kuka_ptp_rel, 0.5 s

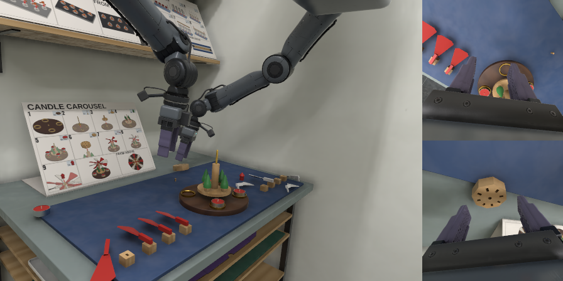R joints 31 5 -18 38 -37 -48 15, 567 -143 914, 15 23 -96, -53 84 12, 82. L joints 70 29 -116 108 -62 -36 18, 344 143 1026, 14 6 -99, 52 -86 2, 55. Torso joints 718. Base. Camera -207 644 1203, 61 -77 -19, -77 -63 7

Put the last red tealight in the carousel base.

R: PTP_REL {A1 -0.15, A2 0.06, A3 0.07, A4 0.44, A5 -0.21, A6 -0.25, A7 0.22}
L: PTP_REL {A1 1.33, A2 12.55, A3 0.21, A4 -13.86, A5 10.02, A6 14.94, A7 -17.94}
SET_torso({t1 -1.1})
